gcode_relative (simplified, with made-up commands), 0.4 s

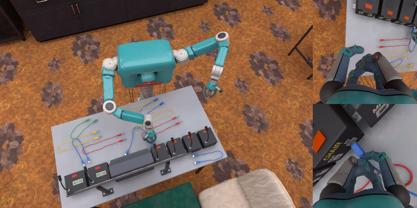R 557 -40 34, 49 4 -87, -85 -17 -49, 0, tips 0 15 98, 7 0 121, 0 -15 77, -8 0 121. L 361 414 293, 38 -17 -91, 82 -38 42, 0, tips 0 -15 98, 12 0 123, 0 15 77, -12 0 123. Base. Camera 1071 -109 1659, -46 9 -88, 16 99 1

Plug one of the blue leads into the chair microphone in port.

T1 G91 G1 X11.3 Y1.3 Z0.5 A0.0 B0.2 C0.1 S0.0
T2 G91 G1 X-0.3 Y0.0 Z0.1
